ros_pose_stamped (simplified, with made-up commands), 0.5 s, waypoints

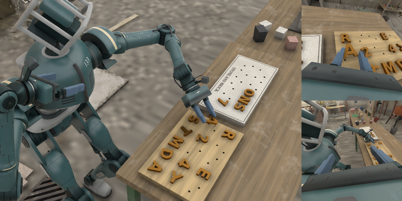R 279 -164 375, 2 93 -38, 99 4 13, 110. L 566 258 51, 79 -25 -57, -30 -96 0, 42. Base. Camera 928 -624 1020, -43 58 -69, 80 60 1
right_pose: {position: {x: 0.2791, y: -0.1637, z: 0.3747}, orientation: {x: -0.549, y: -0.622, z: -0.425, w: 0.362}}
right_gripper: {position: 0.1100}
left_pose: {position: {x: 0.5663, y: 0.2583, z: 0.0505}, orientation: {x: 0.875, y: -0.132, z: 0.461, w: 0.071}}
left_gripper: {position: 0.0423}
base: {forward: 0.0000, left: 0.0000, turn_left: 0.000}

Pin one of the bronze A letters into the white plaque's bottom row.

right_pose: {position: {x: 0.2791, y: -0.1634, z: 0.3747}, orientation: {x: -0.549, y: -0.622, z: -0.425, w: 0.362}}
left_pose: {position: {x: 0.5455, y: 0.4536, z: 0.0603}, orientation: {x: 0.875, y: -0.132, z: 0.461, w: 0.070}}
left_gripper: {position: 0.0323}
